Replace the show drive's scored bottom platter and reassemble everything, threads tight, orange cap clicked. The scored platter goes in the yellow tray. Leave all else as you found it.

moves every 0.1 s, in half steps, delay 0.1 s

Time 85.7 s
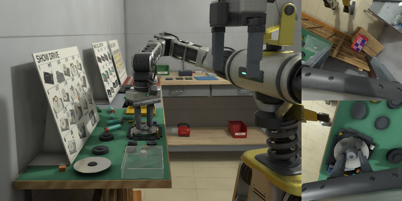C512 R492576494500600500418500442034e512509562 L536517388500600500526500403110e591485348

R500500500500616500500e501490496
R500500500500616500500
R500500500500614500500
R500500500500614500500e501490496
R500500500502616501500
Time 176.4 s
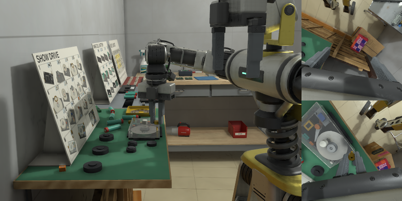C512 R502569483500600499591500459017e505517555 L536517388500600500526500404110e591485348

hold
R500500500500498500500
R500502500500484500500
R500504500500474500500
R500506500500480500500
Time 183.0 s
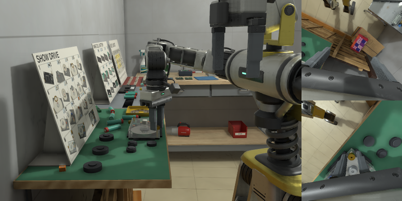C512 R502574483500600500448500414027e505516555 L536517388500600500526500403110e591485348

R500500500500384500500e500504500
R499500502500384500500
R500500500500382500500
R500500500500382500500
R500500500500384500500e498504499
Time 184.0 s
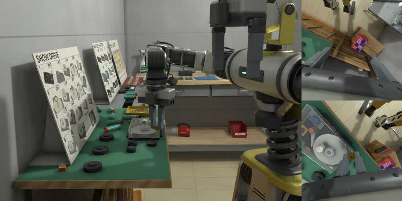C512 R502574483500600500581500442016e505518555 L536517388500600500526500404110e591485348

R500500500500616500500
R500500500500618500500e503486500
R500500500500618500500
R500500500500616500500
R500500500500616500500
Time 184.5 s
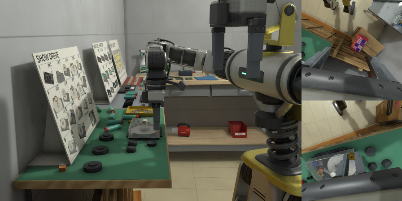C512 R502574483500600500483500401016e506516555 L536517388500600500526500404110e591485348

R500500500501616498500
R498500499501616498500e500488497
R498500499500618500500
R498500499502618501500
R500500500500616500500
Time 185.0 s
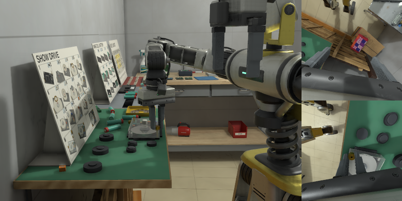C512 R502574483500600500404500471016e506514555 L536517388500600500526500404110e591485348

R498500499499616502500e504486501
R498500499500616500500
R498500499502616501500
R500500500502618501500
R500500500500618500500
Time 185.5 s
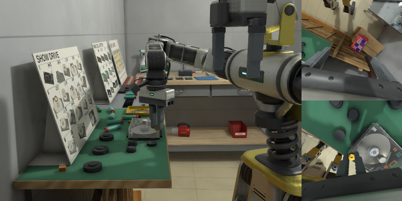C512 R502574483500600500432500573016e506512555 L536517388500600500526500404110e591485348

R500500500500616500500e503488500
R500500500500616500500
R500500500500616500500
R500500500500616500500e503488500
R500500500500616500500
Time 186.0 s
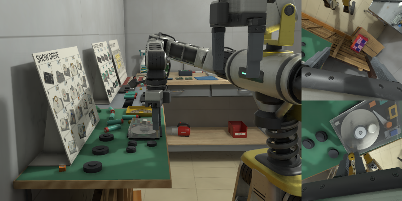C512 R502574483500600500536500593016e506510555 L536517388500600500526500404110e591485348

R500500500500618500500
R500500500500610500500
R500500500500566500500
R498500499500522500500
hold
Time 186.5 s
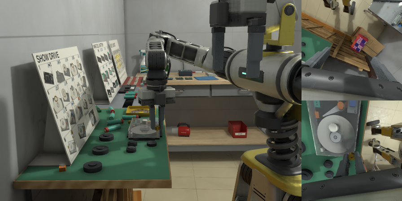C512 R502574483500600500597500525016e507508554 L536517388500600500526500404110e591485348

hold
R500500500500450500511e500498497
R500500500500400500500
R500500500500384500500
R500500500500384500500
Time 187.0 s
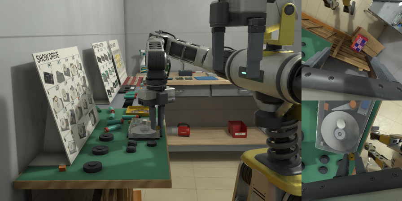C512 R502574483500600500582500557016e507508554 L536517388500600500526500404110e591485348

R500500500500384500500e498506499
R500500500500384500500
R500500500500382500500
R500500500500382500500
R500500500500384500500e500502500
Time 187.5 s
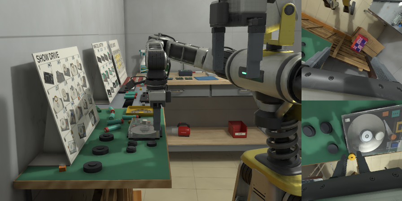C512 R502574483500600500485500599027e506511555 L536517388500600500526500404110e591485348

R500500500500384500500
R500500500500384500500
R500500500500384500500
R500500500498382499500e500506503
R500500500498382499500
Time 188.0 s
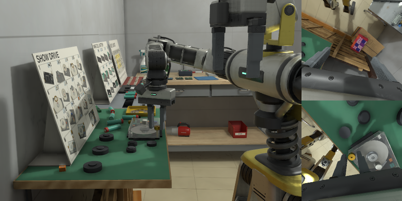C512 R502574483500600500405499530027e506513555 L536517388500600500526500404110e591485348

R500500500500384500500
R500500500500384500500
R500500500500382500500e500500500
R500500500500384500500
R500500500500384500500
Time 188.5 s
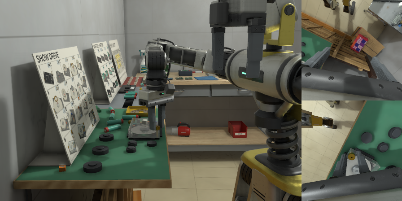C512 R502574483500600500431500427027e506515555 L536517388500600500526500404110e591485348

R500502500500382500500
R500500500500382500500e498506499
R500500500500384500500
R500500500500384500500
R499500502500384500500e500504500
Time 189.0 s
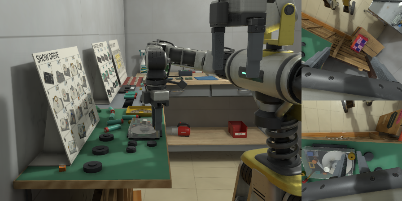C512 R502574483500600500535500406027e505517555 L536517388500600500526500404110e591485348

R500500500500384500500
R500500500500400500482
R500500500500482500500
R500500500500570500500e501490498
R498500499500608500500
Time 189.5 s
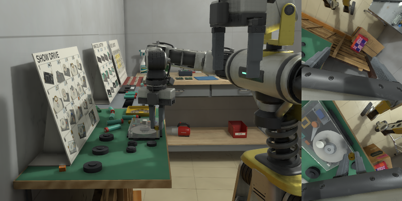C512 R502574483500600500591500459016e505519555 L536517388500600500526500404110e591485348

R498500499500616500500
R498500499500618500500
R498500499500618500500e501490498
R500500500500616500500
R500500500500616500500
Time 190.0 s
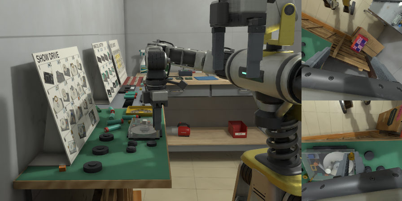C512 R502574483500600500518500402016e505517555 L536517388500600500526500404110e591485348

R500500500500616500500e501492498
R500500500502616501500
R500500500500616500500
R499500502500618500500e503490500
R499500502500618500500
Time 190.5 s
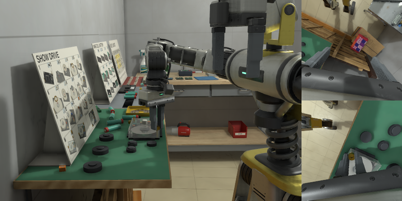C512 R502574483500600500420500440016e506515555 L536517388500600500526500404110e591485348

R500500500500616500500
R500500500500616500500
R500500500500616500500e501490496
R500500500501616498500
R500500500501618498500
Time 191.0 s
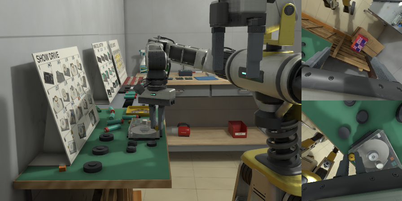C512 R502574483500600500417500555016e506513555 L536517388500600500526500404110e591485348

R500500500500618500500e503488500
R500500500500616500500
R500500500500616500500
R500500500500616500500e502488497
R500500500500616500500
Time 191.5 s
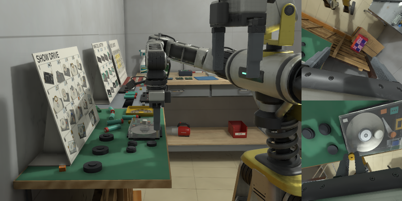C512 R502574483500600500513500599016e506511555 L536517388500600500526500404110e591485348

R500500500501618498500
R500500500501618498500
R500500500500608500500e502488497
R500500500502566501500
hold
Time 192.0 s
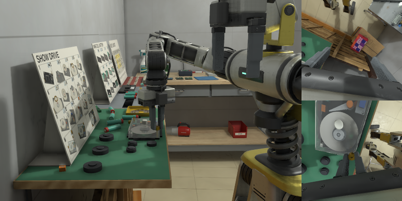C512 R502574483500600500594500534016e507508554 L536517388500600500526500404110e591485348

R500500500500504500500
hold
hold
R500500500500450500511
R500500500500400500500
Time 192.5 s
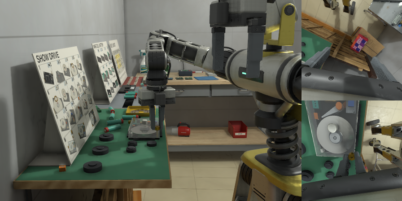C512 R502574483500600500597500524016e507507554 L536517388500600500526500404110e591485348

R500500500500384500500
R500500500500384500500e499506502
R500500500500384500500
R500500500500384500500
R500500500500384500500
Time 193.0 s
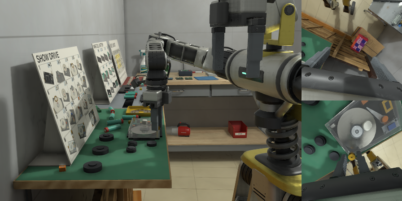C512 R502574483500600500528500596027e506510554 L536517388500600500526500404110e591485348

R500500500500384500500e500502500
R498500499500382500500
R500500500500382500500
R500500500500384500500
R499500502500384500500e499508502
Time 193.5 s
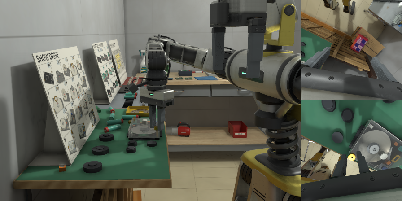C512 R502574483500600500426500567027e506512555 L536517388500600500526500404110e591485348

R500500500500384500500
R500502500500384500500
R500500500500384500500e500504500
R500500500501384498500
R500500500501382498500
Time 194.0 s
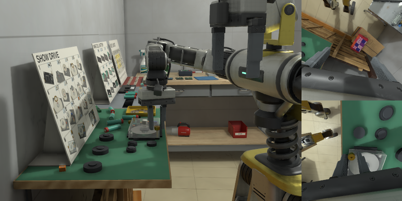C512 R502574483499600500407499464027e506515555 L536517388500600500526500404110e591485348

R500500500498382499500e500508503
R500500500498384499500
R500500500500384500500
R500500500500384500500e498504499
R500500500500384500500
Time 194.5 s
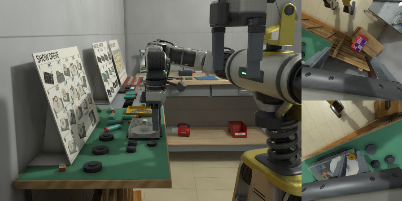C512 R502574483500600500492500400027e505517555 L536517388500600500526500404110e591485348

R500500500500384500500
R500500500500384500500e500502500
R500500500500384500500
R500500500500398500482
R500500500500482500500
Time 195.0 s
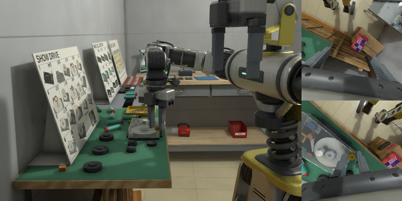C512 R502574483500600500586500448027e505518555 L536517388500600500526500404110e591485348

R500500500500570500500e502490501
R500500500500610500500
R500500500500616500500
R500500500500616500500
R500500500500618500500e501492498
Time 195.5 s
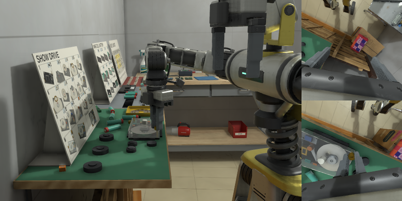C512 R502574483500600500550500413016e505517555 L536517388500600500526500404110e591485348

R500500500500618500500
R500500500500616500500
R500500500500616500500e501492498
R500500500500616500500
R500500500500616500500
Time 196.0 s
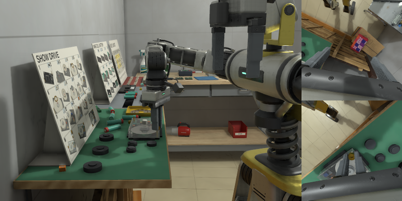C512 R502574483500600500444500417016e505516555 L536517388500600500526500404110e591485348

R500500500500618500500e501492498
R500500500500618500500
R500500500500616500500
R500500500501616498500e501488496
R500500500501616498500
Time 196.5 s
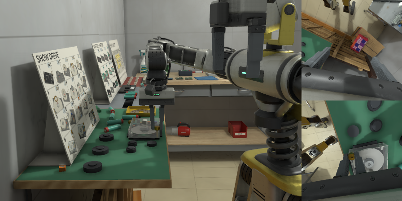C512 R502574483500600500401500514016e506514555 L536517388500600500526500404110e591485348

R498500499500616500500
R498500499502618501500
R498500499502618501500e501488498
R498500499500616500500
R500500500500616500500
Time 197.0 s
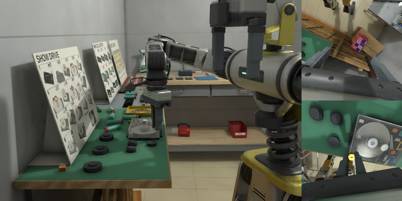C512 R502574483500600500469500595016e506512555 L536517388500600500526500404110e591485348

R500500500500616500500e502486497
R500500500500616500500
R500500500502618501500
R500500500502618501500
R500500500500608500500
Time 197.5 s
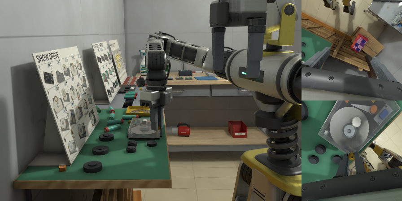C512 R502574483500600500563500577016e507509554 L536517388500600500526500404110e591485348

R500500500500566500500
R500500500500524500500
hold
hold
R500500500500452500511e500498500
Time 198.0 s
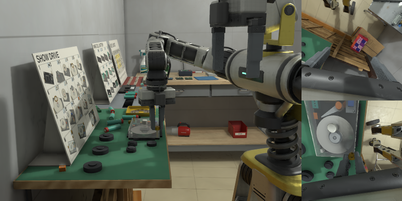C512 R502574483500600500597500524016e507508554 L536517388500600500526500404110e591485348

R500500500500404500500
R500500500500388500500
R499500502500388500500e500506500
R500500500500388500500
R500500500500386500500
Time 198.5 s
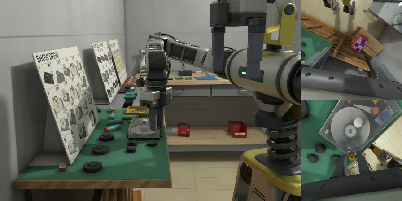C512 R502574483500600500551500586027e506510554 L536517388500600500526500404110e591485348

R500500500500386500500
R500500500500388500500e499506502
R500500500500388500500
R500500500500388500500
R500500500500388500500e500504500
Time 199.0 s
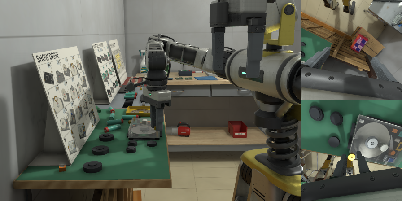C512 R502574483500600500449500586027e506512555 L536517388500600500526500403110e591485348

R500500500500388500500
R500500500500388500500
R500500500500388500500
R500500500500388500500e498506499
R500500500500388500500
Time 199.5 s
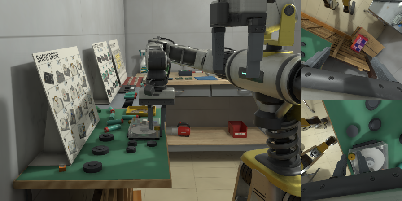C512 R502574483499600500400499496027e506514555 L536517388500600500526500403110e591485348

R500500500501388498500
R500502500501388498500e499504502
R498500499498388499500
R500500500500386500500
R500500500500386500500
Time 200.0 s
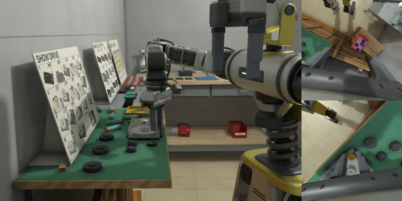C512 R502574483500600500456500410027e505516555 L536517388500600500526500404110e591485348

R500500500500402500482e500500500
R499500502500480500500
R500500500500564500500
R500500500500600500500
R500500500500606500500e501492498
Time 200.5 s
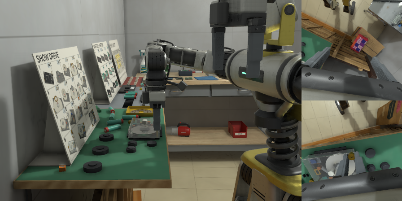C512 R502574483500600500493500400016e505517555 L536517388500600500526500404110e591485348

R500500500500606500500
R500500500500604500500
R500500500500604500500e501492498
R500500500500606500500
R500500500500606500500
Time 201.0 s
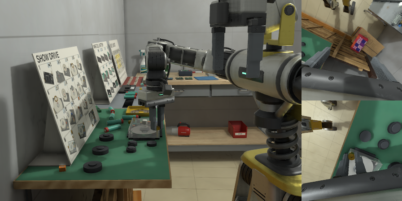C512 R502574483500600500412500452016e506515555 L536517388500600500526500404110e591485348

R498500499500606500500e501490498
R498500499500606500500
R498500499500598500500
R498500499500560500500
R498500499500520500500
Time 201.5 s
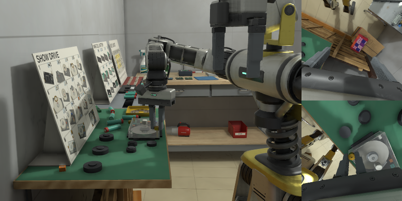C512 R502574483500600500408500540016e506513555 L536517388500600500526500404110e591485348

hold
hold
R498500499500536500500
R498500499500572500500
R498500499500584500500e501490498
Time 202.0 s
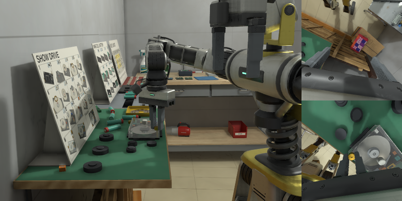C512 R502574483500600500423500564016e506513555 L536517388500600500526500404110e591485348

R498500499500586500500
R498500499502586501500
R497500500502586501500
R497500500500586500500e503490500
R500500500500482500500
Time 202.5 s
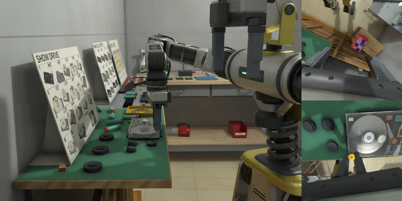C512 R503574483500600500494500600016e506512555 L536517388500600500526500404110e591485348

hold
hold
hold
hold
R500500500500520500500
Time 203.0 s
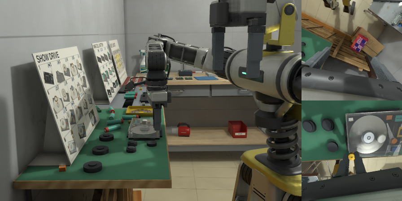C512 R502574483500600500486500599016e506511554 L536517388500600500526500404110e591485348

R500500500500540500500
R500500500500546500500
R500500500500546500500
R500500500500548500500
R500500500500544500500
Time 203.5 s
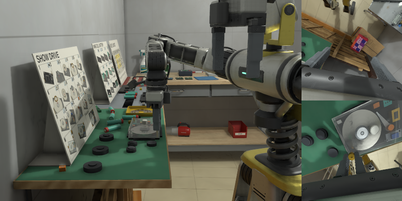C512 R502574483500600500523500597016e506511555 L536517388500600500526500404110e591485348

R500500500500528500500
hold
hold
R500500500500520500500
R500500500500536500500
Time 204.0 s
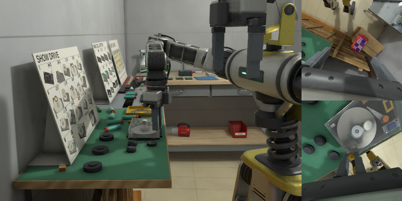C512 R502574483500600500540500592016e506511555 L536517388500600500526500404110e591485348

R500500500500526500500
hold
hold
R500500500500522500500
R500500500500538500500
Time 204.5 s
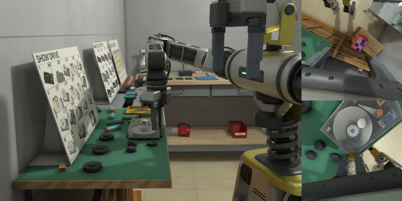C512 R502574483500600500555500584016e506511555 L536517388500600500526500404110e591485348

R500500500500526500500
hold
hold
R500500500500502500510
hold
